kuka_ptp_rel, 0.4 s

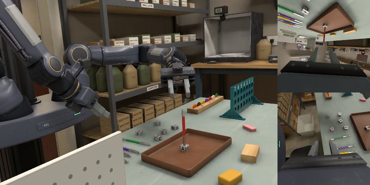R joints -4 34 4 130 80 21 30, 368 -9 97, 15 69 -71, 98 -21 0, 36. L joints 57 75 77 97 -50 31 -48, 581 118 145, 44 -80 -41, 88 48 0, 36. Torso joints 512. Camera 901 -569 306, -55 81 -20, 83 55 -7

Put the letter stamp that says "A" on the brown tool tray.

END
